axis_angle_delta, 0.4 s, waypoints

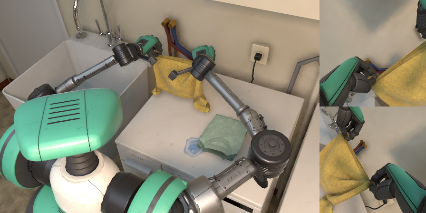R 659 -33 1079, 48 0 -88, 72 56 40, 0, tips 16 48 121, 19 61 126, 4 55 124, -12 53 122, -28 55 109. L 656 164 1075, 48 -1 -88, -88 0 -48, 0, tips 15 -49 120, 21 -56 125, 3 -58 125, -12 -52 121, -27 -54 109. Base. Camera -197 -417 1831, 57 40 -71, 50 -86 -9

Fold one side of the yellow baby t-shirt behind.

right position: -4.1 -0.1 -4.0; rotation: -0.25 0.70 0.67 3.4; thumb: 0.2 2.1 -1.2; index: 0.1 -2.1 -0.8; middle: 0.0 -0.6 -0.3; ring: 0.0 0.0 0.0; little: 0.0 0.0 0.0
left position: -4.1 -0.1 -3.9; rotation: 0.09 1.00 -0.02 2.6; thumb: 0.4 -2.0 -1.2; index: -0.1 1.6 -0.7; middle: 0.1 0.8 -0.4; ring: 0.0 0.0 0.0; little: 0.0 0.0 0.0
base: 0.0 0.0 0.0
